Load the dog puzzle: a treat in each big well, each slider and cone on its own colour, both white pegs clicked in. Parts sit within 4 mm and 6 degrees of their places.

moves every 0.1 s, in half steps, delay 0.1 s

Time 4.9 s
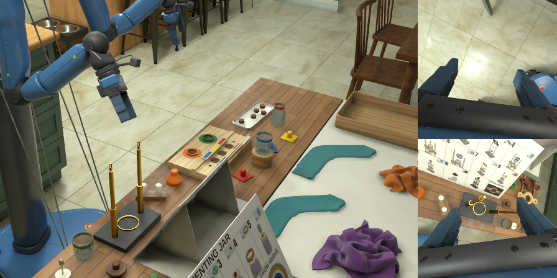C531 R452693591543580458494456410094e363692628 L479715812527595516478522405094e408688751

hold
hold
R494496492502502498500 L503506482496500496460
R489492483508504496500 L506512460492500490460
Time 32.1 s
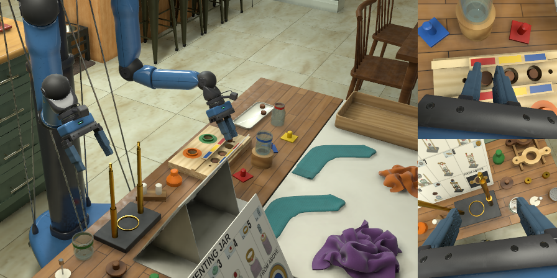C531 R432713564548580464440500420094e382720640 L535762681544579458431500428023e435720737

hold
L500510500
L500522500
L500528500
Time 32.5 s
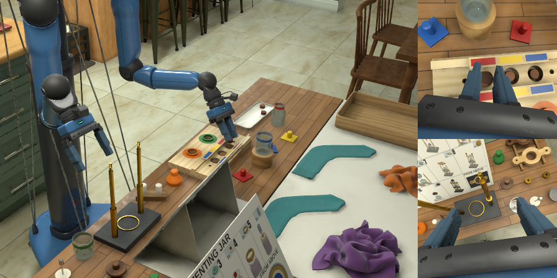C531 R432713564548580464440500420094e382720640 L535764681544579458431500428023e435720737

L498528501500500500510
L498522501500500500508
L500514500
hold
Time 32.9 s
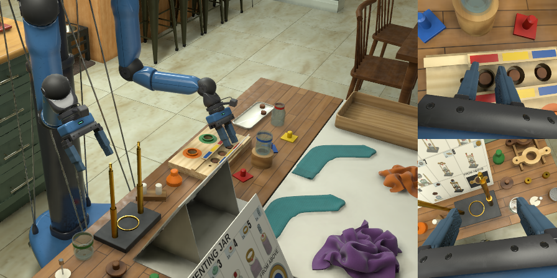C531 R432713564548580464440500420094e382720640 L535769681544579458431500428033e435720737

hold
L500500500
hold
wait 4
L494484506
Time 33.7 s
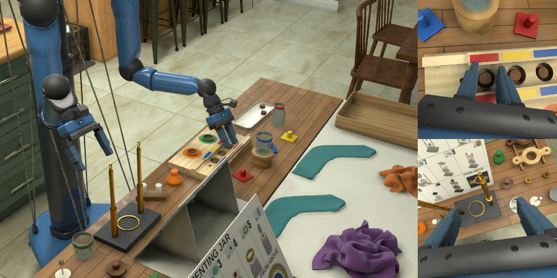C531 R432713564548580464440500420094e382720640 L535769681544579458431500428031e435720737

L486468515
L481452530
L480442545500498500500
L497454569500494500500
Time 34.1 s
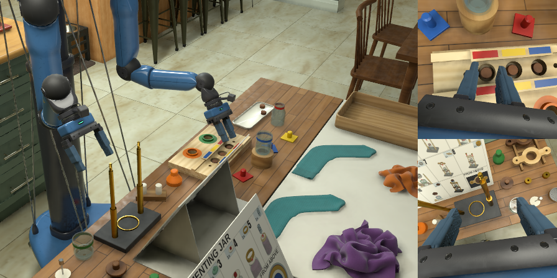C531 R432713564548580464440500420094e382720640 L532763685544579458431500428031e431720738

L519472589500490500503
L531484595501488502500
L536492596501488502500
L538498597502486499500
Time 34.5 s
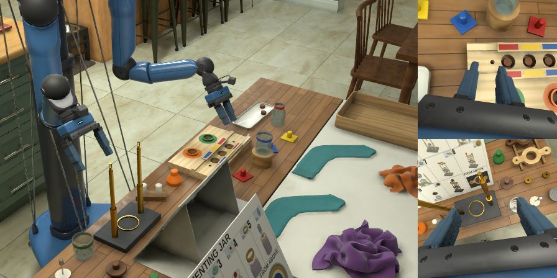C531 R432713564548580464440500420094e382720640 L536755705547579461437500423031e430720738

L540500596502484499500
L540502596501484502500
L542504595501484502500
L544506595502484499500
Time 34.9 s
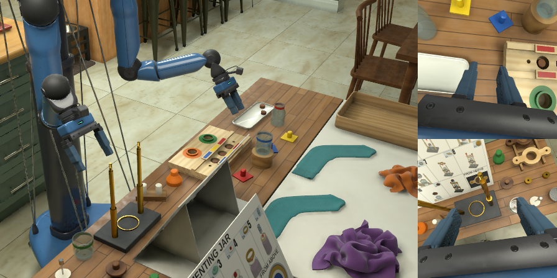C531 R432713564548580464440500420094e382720640 L544755727551579466446499416034e437720738

L544504595502484499500
L544502595502484499500
L541502594502484499500
L539502588500486500500
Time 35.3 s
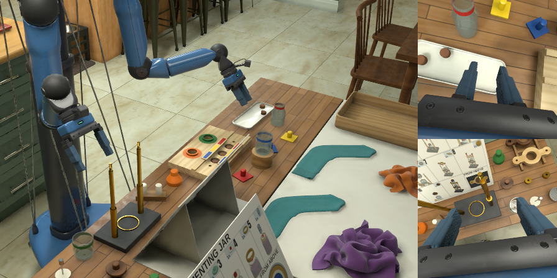C531 R432713564548580464440500420094e382720640 L554756748555579473456500410034e447719742

L536502578500488500500
L526500561503490501500
L516500539503492501500
L509500518
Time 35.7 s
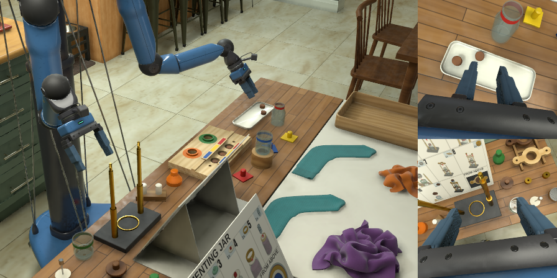C531 R432713564548580464440500420094e382720640 L561757763556580477463500407034e454718746

hold
hold
hold
L508510497
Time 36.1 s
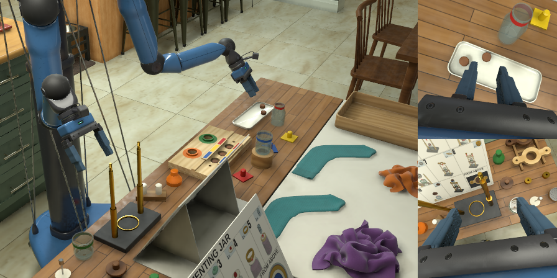C531 R432713564548580464440500420094e382720640 L562757765557580479465500406034e455717747

L519522493
L532536489
L541546484
L543550483
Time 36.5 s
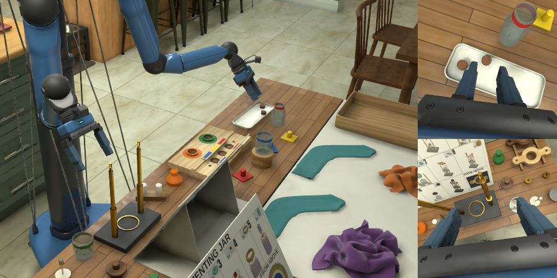C531 R432713564548580464440500420094e382720640 L566762763556580479465500406034e458716747

L542546485
L528536490
L514524493
L506514498
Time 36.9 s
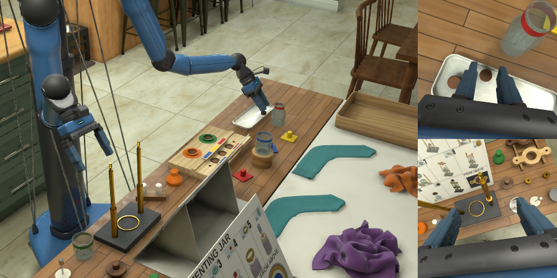C531 R432713564548580464440500420094e382720640 L574772760556580479465500406034e466714748

L502506499499500498486
L500502500
hold
hold
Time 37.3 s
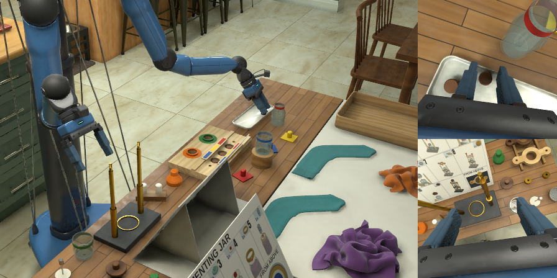C531 R432713564548580464440500420094e382720640 L575774760557579478465500406030e467713748

hold
hold
L500482500501500502496
L497464497
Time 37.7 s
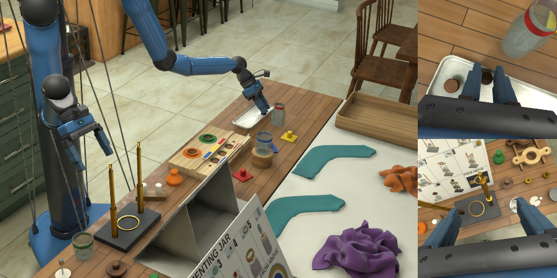C531 R432713564548580464440500420094e382720640 L575772760557580479465500406023e467713748

L479454476500506500500
L459452451499510498500
L444462431499514498500
L435474419500518500500
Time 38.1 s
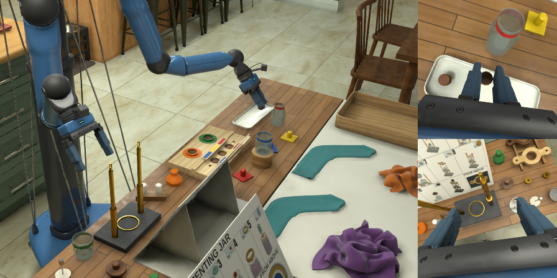C531 R432713564548580464440499420094e382720640 L567763750556579475459500409023e457717744

L432480416498518501500
L432482416498518501500
L432486416500520500500
L432488414500520500500
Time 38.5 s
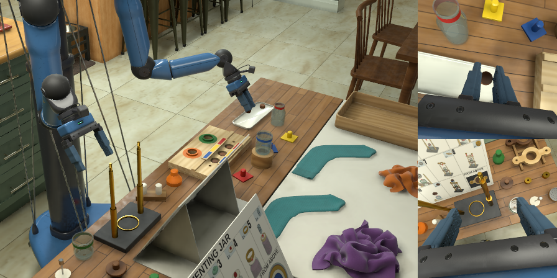C531 R432713564548580464440499420094e382720640 L552759732551580468446501416023e443720739

L430490415498520501500
L430492415498520501500
L432496414498520501500
L432498414498520501500
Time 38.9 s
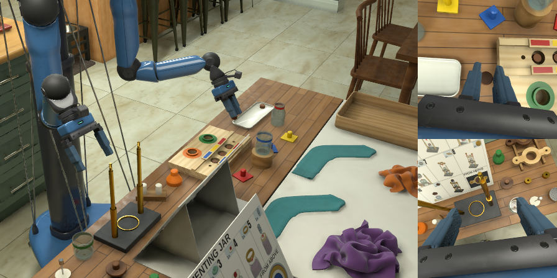C531 R432713564548580464440500420094e382720640 L536757713546580461435500424023e430720738

L430498416498520501500
L430496416498520501500
L432494414498520501500
L432496414497520499500
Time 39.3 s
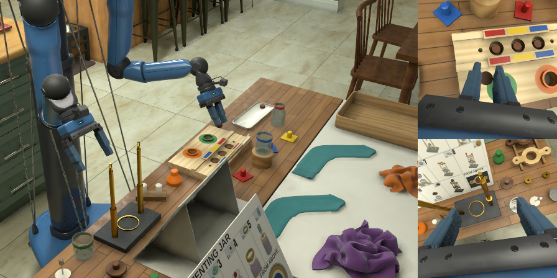C531 R432713564548580464440500420094e382720640 L523756696540580455425500433023e423720740

L432502414499520498500
L432510416500520500500
L438518420498518501500
L442522427498516501500
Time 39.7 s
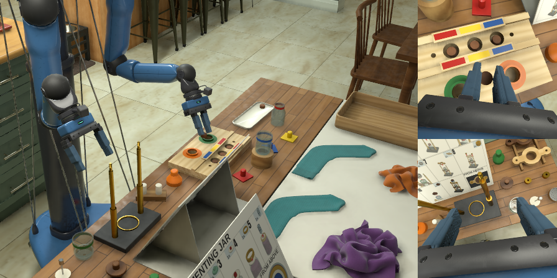C531 R432713564548580464440500420094e382720640 L508757678534579450417501445023e418719745

L457518445498514501500
L472514463498510501500
L487508481
L496502495
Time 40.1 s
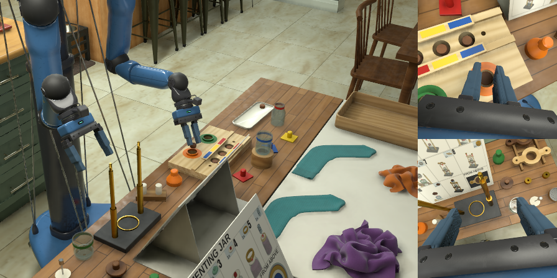C531 R432713564548580464440500420094e382720640 L499761667529579446412500452023e420719748

hold
hold
L500514500
L500528500500500500510
L500528500500500500508
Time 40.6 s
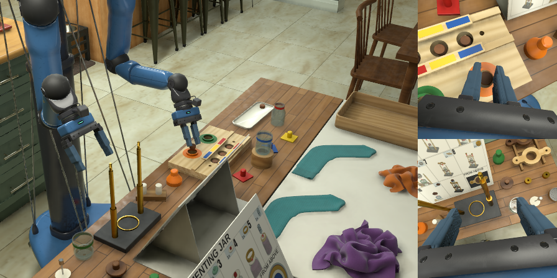C531 R432713564548580464440500420094e382720640 L499764667529579446412500452023e420719748

L500520500
L498510501
hold
hold
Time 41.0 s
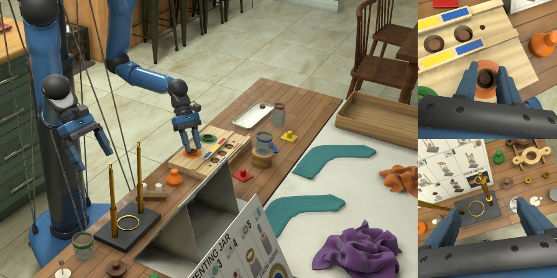C531 R432713564548580464440500420094e382720640 L499767667529579446412500452031e420719749

hold
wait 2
L496486508
L492468520
L492450537500498500500
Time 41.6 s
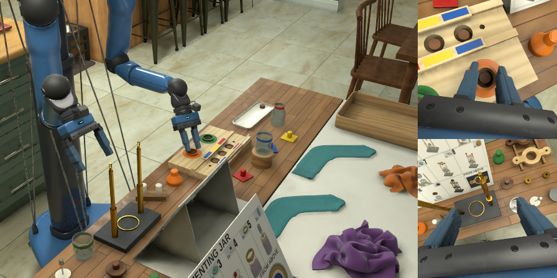C531 R432713564548580464440500420094e382720640 L499765668529579446412500452031e418718750

L495442553501496502500
L518456570501490502500
L541476585502484499500
L551486590502482499500
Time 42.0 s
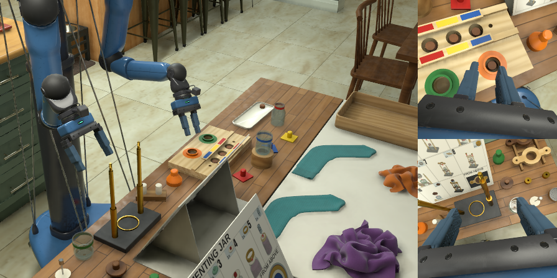C531 R432713564548580464440500420094e382720640 L501755682532579448415500447031e411717748

L553490591503482501503
L556492593503480501500
L555496591503480501500
L557502590503478501500
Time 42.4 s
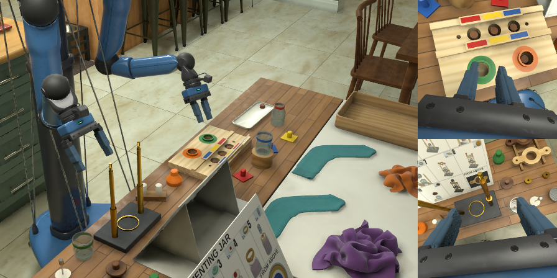C531 R432713564548580464440500420094e382720640 L512752702538580454423500436034e413718740

L560504591502478499500
L562506591502478499500
L562506591502478499500
L560506591500478500500
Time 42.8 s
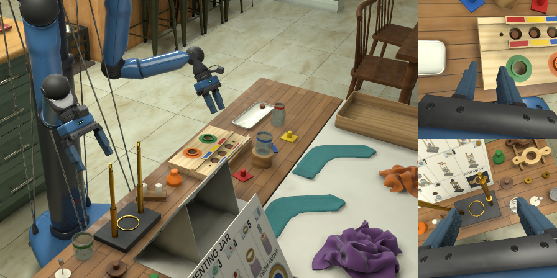C531 R432713564548580464440500420094e382720640 L524753719544580460433500426034e419719737

L560506591500478500500
L560506591502478499500
L560506591502478499500
L558504592502478499500
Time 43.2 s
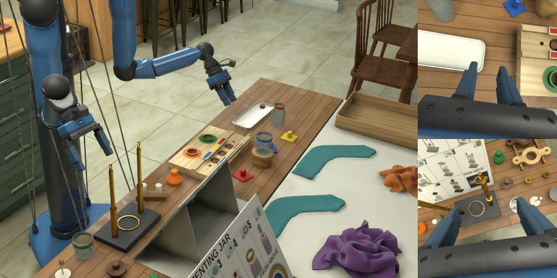C531 R432713564548580464440500420094e382720640 L538754742551580468448500415034e434720738

L558504592500478500500
L558506592500480500500
L555506591502480499500
L553504585502480499500
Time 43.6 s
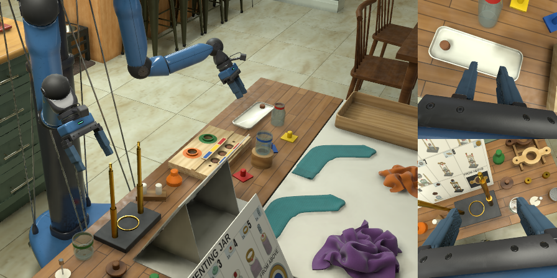C531 R432713564548580464440500420094e382720640 L549756759555580475460499409034e445720743

L549504578502480499500
L536502559502486499500
L522500539500490500500
L510500518
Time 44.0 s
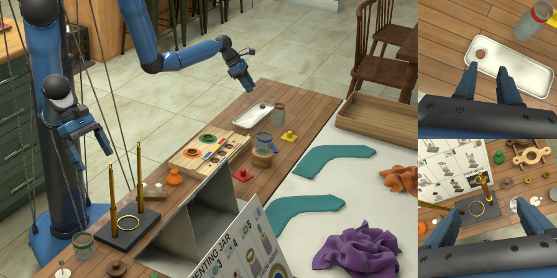C531 R432713564548580464440500420094e382720640 L560757777558580484473500404034e456717750

hold
hold
hold
hold
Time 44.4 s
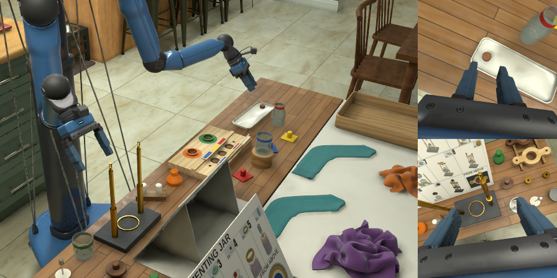C531 R432713564548580464440500420094e382720640 L561757778558580484474500403034e457716750

L510510499
L520522495
L533536491
L543546489
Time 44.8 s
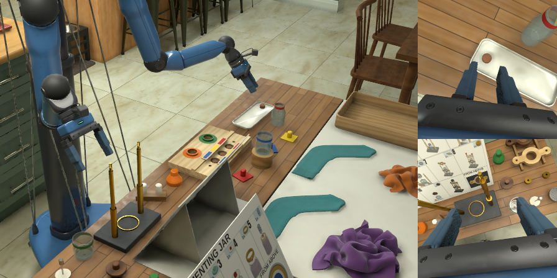C531 R432713564548580464440500420094e382720640 L564760777558580484474500403034e460715751

L545550489
L542546487
L529536492501500497500
L516526497
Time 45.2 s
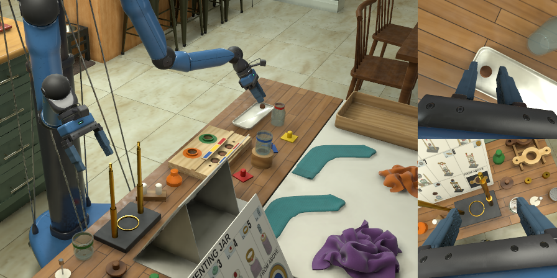C531 R432713564548580464440500420094e382720640 L573770775558580484474500403034e466713752

L506514498
L502506499500500500486
hold
hold
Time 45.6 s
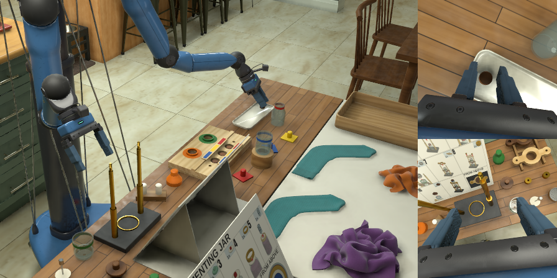C531 R432713564548580464440500420094e382720640 L575774774559580484474500403034e469712753

hold
L498502501
hold
L498502501500500500496
hold
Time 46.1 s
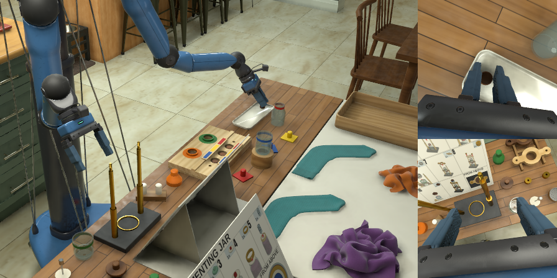C531 R432713564548580464440500420094e382720640 L575774774559579484474500403023e468712753

hold
L500484500
L497466497
L484452478500504500500
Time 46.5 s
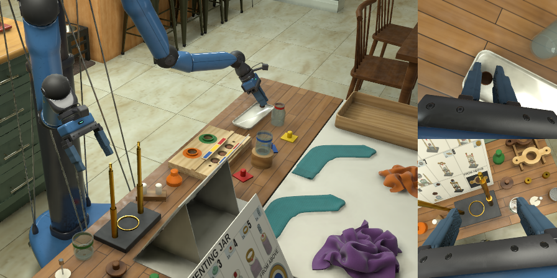C531 R432713564548580464440500420094e382720640 L575771775559579485474500403023e468712753

L468448456500506500500
L455454437500508500500
L445466422500512500500
L439478418498514501500
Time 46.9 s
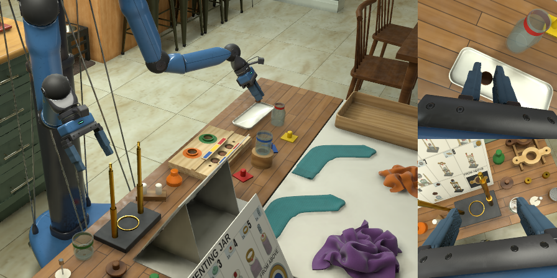C531 R432713564548580464440500420094e382720640 L567761764558580482470501405023e460716748

L439484418498514501500
L438490416498514501500
L438494416500516500500
L438496416500516500500
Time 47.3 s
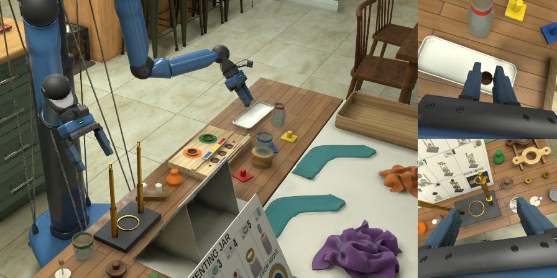C531 R432713564548580464440499420094e382720640 L551758743555580475458501409023e442720740

L437498416498516501500
L437496416498516501500
L438494416497516499500
L439494416497516499500
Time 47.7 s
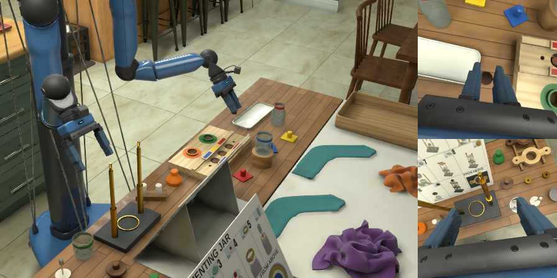C531 R432713564548580464440500420094e382720640 L539757727552580470449501414023e431720738

L437496416500516500500
L437502418500516500500
L440510419498516501500
L443516423498516501500
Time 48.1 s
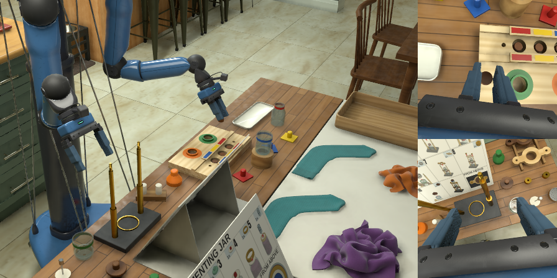C531 R432713564548580464440500420094e382720640 L523758706548580463438501421023e417719740

L450520431498514501500
L463518449500510500500
L475512466500506500500
L488506483
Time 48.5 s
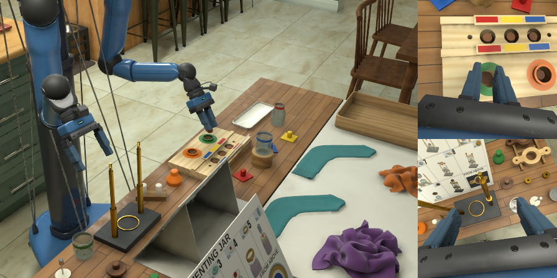C531 R432713564548580464440500420094e382720640 L515761694545580460432501426023e413718745

L496502495498502501500
hold
hold
L500514500
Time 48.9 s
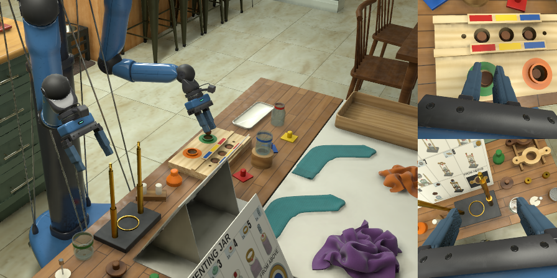C531 R432713564548580464440500420094e382720640 L514761694544580459432500427023e413718745

L500528500500500500510
L500528500500500500508
L501520502
L501510502
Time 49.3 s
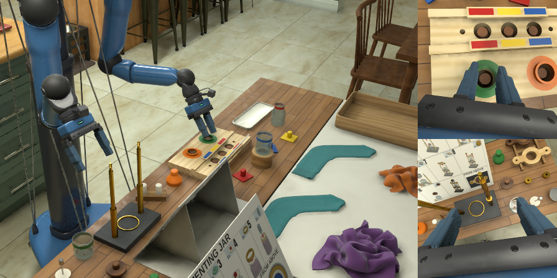C531 R432713564548580464440500420094e382720640 L514767694544580459432500427033e413718745

L500502500
hold
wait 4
L492484507
L486466515
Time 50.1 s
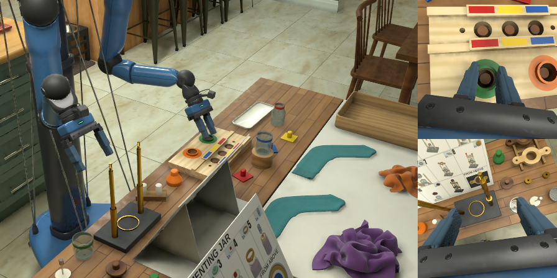C531 R432713564548580464440500420094e382720640 L514767694544580459432500427031e412718745

L490450525500498500500
L506438534499494498500
L543448538499490498500
L579468538500488500505
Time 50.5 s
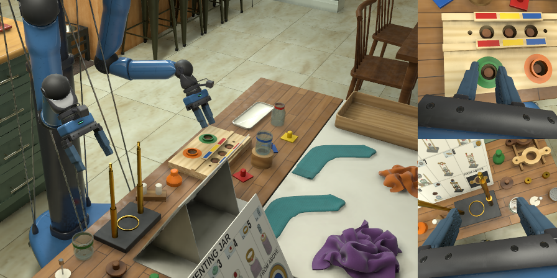C531 R432713564548580464440500420094e382720640 L514755700546579460434500425031e412718743

L597480536500486500500
L601484534500484500500
L602490530500484500500
L600498526499482498500
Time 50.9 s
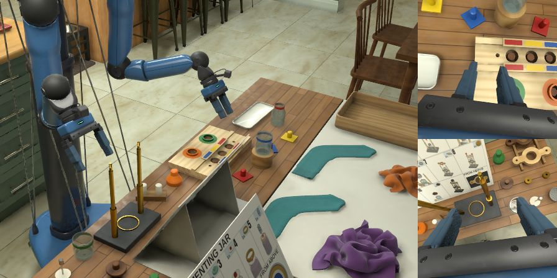C531 R432713564548580464440500420094e382720640 L536751708550579465443500418036e431720738

L602506524499482498500
L603512521501482497500
L602514519501482497500
L600514520499480498500
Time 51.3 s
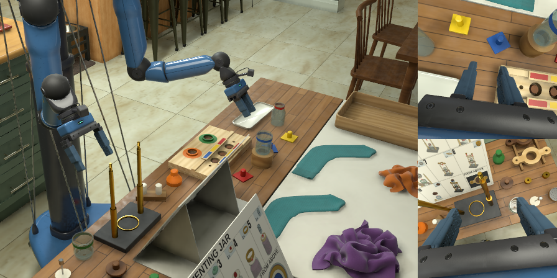C531 R432713564548580464440500420094e382720640 L556752712555578471453500412036e445720737

L596512519499482498500
L587510518499484498500
L564506513499488498500
L541504509501492497500
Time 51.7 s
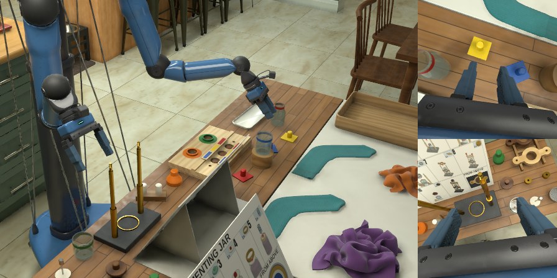C531 R432713564548580464440500420094e382720640 L578755717559578477465499406036e463715736

L518502504
L504500501500498500500
hold
hold
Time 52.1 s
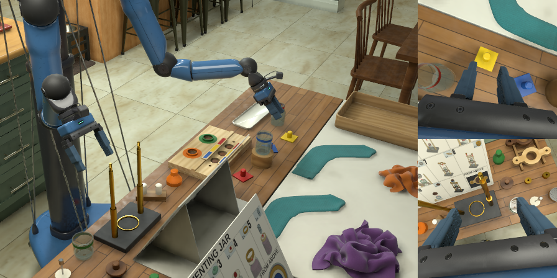C531 R432713564548580464440500420094e382720640 L583756718560577480468500405036e468713735

L508510497500500500494
L519522493
L532536489
L542546485
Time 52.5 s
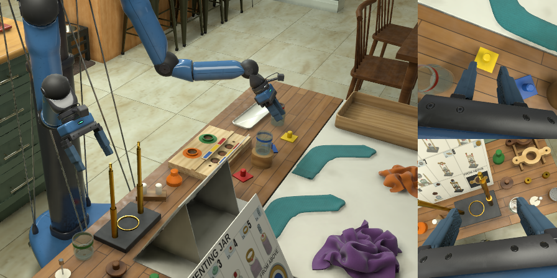C531 R432713564548580464440500420094e382720640 L585758717560577480469500405036e470712735

L546548486
L544546487
L530536489
L514526493
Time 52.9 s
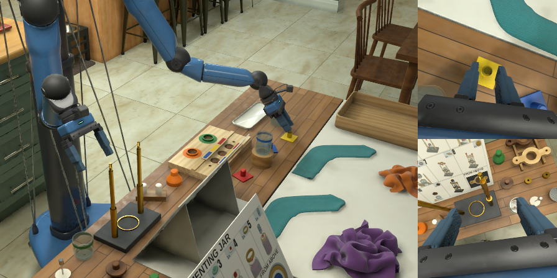C531 R432713564548580464440500420094e382720640 L596770714560578480469500405030e484705733

L504514499
L500506500502500499484
L500502500
L500502500
